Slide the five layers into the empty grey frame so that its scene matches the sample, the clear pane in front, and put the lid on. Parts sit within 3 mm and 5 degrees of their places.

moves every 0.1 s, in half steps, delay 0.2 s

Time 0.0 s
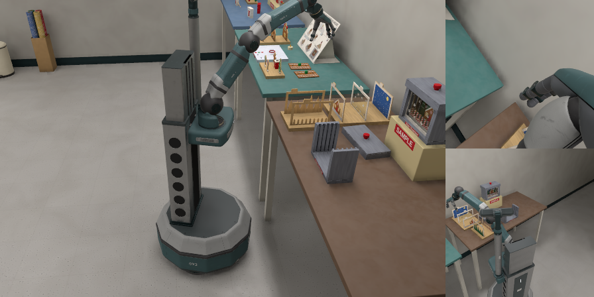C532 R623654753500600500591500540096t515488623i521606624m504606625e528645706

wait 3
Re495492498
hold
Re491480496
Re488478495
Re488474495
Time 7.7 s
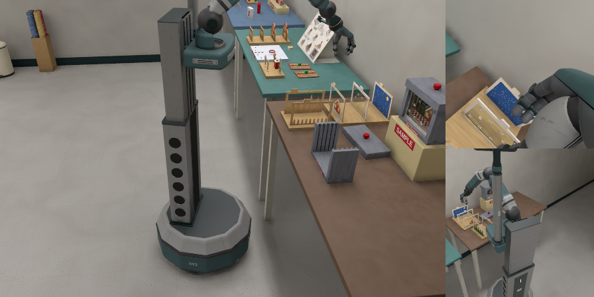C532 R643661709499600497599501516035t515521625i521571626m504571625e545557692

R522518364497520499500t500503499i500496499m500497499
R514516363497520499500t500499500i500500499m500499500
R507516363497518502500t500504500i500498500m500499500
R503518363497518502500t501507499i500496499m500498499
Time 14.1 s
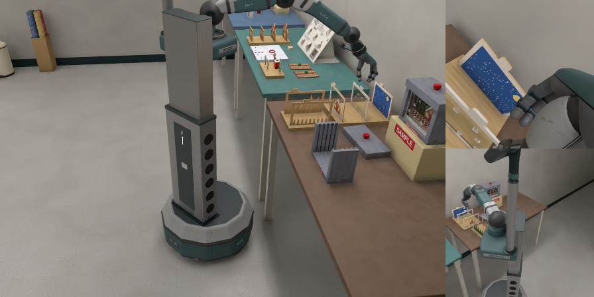C532 R672689707496598482598507516029t515525624i521568625m504569625e567595715

R498498495
hold
hold
hold
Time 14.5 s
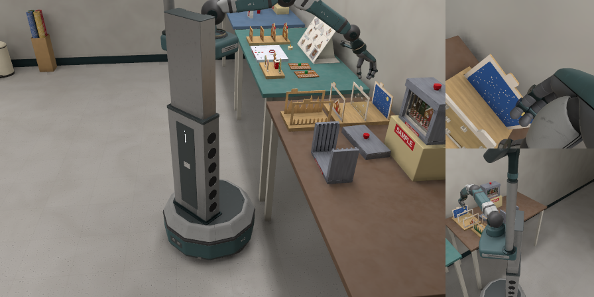C532 R672689709496598482598507516029t515525624i521568625m504569625e568595717

R498510499499500497500
R495520497500500496500
R494536499500500496500
R493548501501500494500
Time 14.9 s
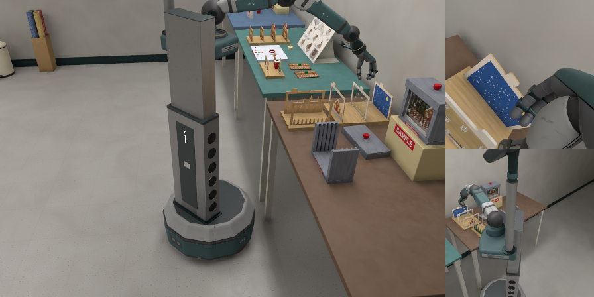C532 R672691709497598482598506516029t515525624i521568625m504569625e568595717

R495548502500500496500
R497540501
R500530500
R500524500
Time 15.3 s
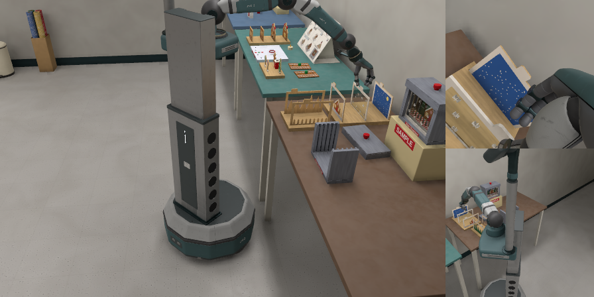C532 R671700709500598482599503516029t515525624i521568625m504569625e569600717

hold
hold
hold
hold
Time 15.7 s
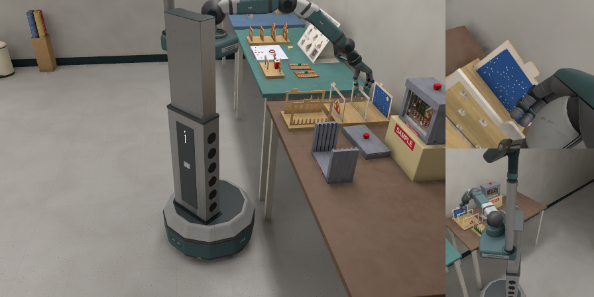C532 R671703709500598482599503516029t515525624i521568625m504569625e570602717

Rt501508500i500493500m500492500
Rt501513500i501492500m500491499
Rt501513499i501491499m500490498
Rt502515498i500490498m500490497
Rt502511498i499489497m500490497
